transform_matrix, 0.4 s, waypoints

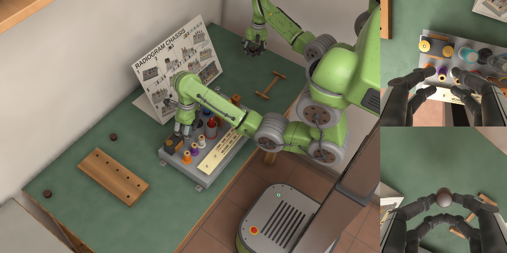R 535 -300 117, 1 0 -100, -81 -58 -1, 22, tips 19 -18 146, 18 20 146, -18 5 141, -18 -5 141. L 473 268 180, -1 0 -100, 19 -98 0, 25, tips 18 20 146, 18 -21 146, -18 -20 147, -18 20 146. Base. Camera -32 921 1341, 35 -47 -81, -79 -61 1
right matrix: 0.580 -0.814 0.012 0.535 -0.814 -0.580 -0.003 -0.300 0.009 -0.008 -1.000 0.117; gripper: 0.022; thumb: 0.019 -0.018 0.146; index: 0.018 0.020 0.146; middle: -0.018 0.005 0.141; ring: -0.018 -0.005 0.141
left matrix: 0.982 0.191 -0.006 0.473 0.191 -0.982 -0.002 0.268 -0.006 0.001 -1.000 0.180; gripper: 0.025; thumb: 0.018 0.020 0.146; index: 0.018 -0.021 0.146; middle: -0.018 -0.020 0.147; ring: -0.018 0.020 0.146
base: 0.000 0.000 0.000

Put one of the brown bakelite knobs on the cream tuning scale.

right matrix: 0.580 -0.814 0.002 0.496 -0.814 -0.580 0.004 -0.203 -0.002 -0.004 -1.000 0.140; gripper: 0.007; thumb: 0.019 0.007 0.134; index: 0.018 -0.016 0.127; middle: -0.018 -0.015 0.130; ring: -0.018 0.014 0.130
left matrix: 0.982 0.191 -0.004 0.473 0.191 -0.982 -0.002 0.268 -0.004 0.001 -1.000 0.180; middle: -0.018 -0.020 0.146
